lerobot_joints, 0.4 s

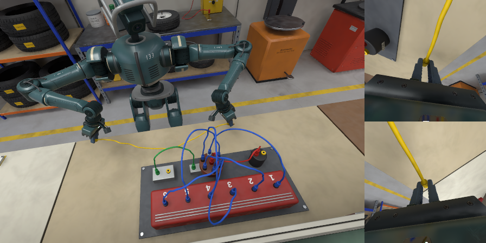R joints 97 58 -108 129 -107 99 3, 363 -294 155, 9 -40 -91, 92 -31 23, 14. L joints 104 82 -120 122 -114 87 -32, 356 434 122, 5 35 -93, -96 -23 -14, 14. Torso joints 415. Base. Camera 899 157 832, -65 2 -76, 12 99 -8
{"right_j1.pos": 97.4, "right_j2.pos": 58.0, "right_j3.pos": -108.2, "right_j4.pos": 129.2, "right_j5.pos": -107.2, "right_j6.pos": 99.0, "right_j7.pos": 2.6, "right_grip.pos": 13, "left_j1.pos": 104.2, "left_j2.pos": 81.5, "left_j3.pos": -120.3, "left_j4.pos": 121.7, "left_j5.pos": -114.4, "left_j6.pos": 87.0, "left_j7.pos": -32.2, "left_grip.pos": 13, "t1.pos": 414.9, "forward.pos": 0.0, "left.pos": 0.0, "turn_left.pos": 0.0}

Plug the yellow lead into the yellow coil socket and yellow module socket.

{"right_j1.pos": 95.9, "right_j2.pos": 50.4, "right_j3.pos": -100.5, "right_j4.pos": 126.1, "right_j5.pos": -103.9, "right_j6.pos": 93.2, "right_j7.pos": 18.3, "right_grip.pos": 0, "left_j1.pos": 108.4, "left_j2.pos": 86.8, "left_j3.pos": -113.9, "left_j4.pos": 108.2, "left_j5.pos": -101.4, "left_j6.pos": 81.6, "left_j7.pos": -46.5, "left_grip.pos": 0, "t1.pos": 414.8, "forward.pos": 0.1, "left.pos": 0.2, "turn_left.pos": 0.0}
